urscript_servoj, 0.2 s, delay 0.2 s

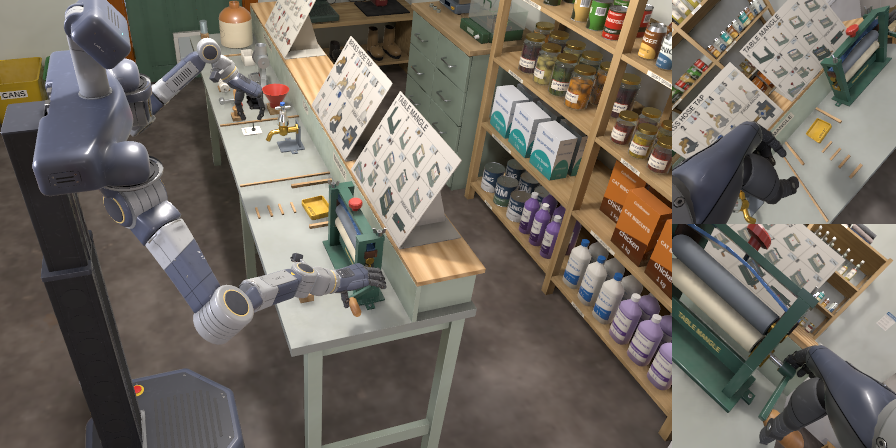R joints 55 57 -114 79 -23 -23 93, 601 -183 95, 42 9 -90, 88 21 44, 95, tips 15 -8 124, 21 104 125, 4 100 126, -13 95 122, -28 96 106. L joints 86 60 -54 98 73 -90 -19, 429 439 323, 0 -1 -100, -97 26 0, 19, tips 16 -24 125, 14 -72 125, 6 -43 74, -10 -41 66, -21 -39 60. Torso joints 693. Base. Camera 162 -1309 1243, 24 76 -61, 96 -29 2
servoj([0.9535, 0.9883, -1.9882, 1.3791, -0.4064, -0.4057, 1.6174]) # right
rq_move(2) # right
set_thumb([0.015, -0.008, 0.124]) # right
set_index([0.021, 0.104, 0.125]) # right
set_middle([0.004, 0.100, 0.126]) # right
set_ring([-0.013, 0.095, 0.122]) # right
set_little([-0.028, 0.096, 0.106]) # right
servoj([1.5073, 1.0433, -0.9485, 1.7055, 1.2677, -1.5693, -0.3342]) # left
rq_move(205) # left
set_thumb([0.016, -0.024, 0.125]) # left
set_index([0.014, -0.072, 0.125]) # left
set_middle([0.006, -0.043, 0.074]) # left
set_ring([-0.010, -0.041, 0.066]) # left
set_little([-0.021, -0.039, 0.060]) # left
set_torso([0.693])
set_base([0.000, 0.000, 0.0000])

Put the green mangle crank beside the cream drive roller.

servoj([0.9292, 0.9830, -1.9821, 1.3815, -0.3948, -0.4269, 1.6100]) # right
rq_move(41) # right
set_thumb([0.017, 0.028, 0.127]) # right
set_index([0.020, 0.082, 0.129]) # right
set_middle([0.004, 0.085, 0.125]) # right
set_index([0.013, -0.071, 0.125]) # left
set_middle([0.006, -0.044, 0.075]) # left
set_little([-0.022, -0.040, 0.059]) # left
set_base([0.000, 0.000, -0.0001])
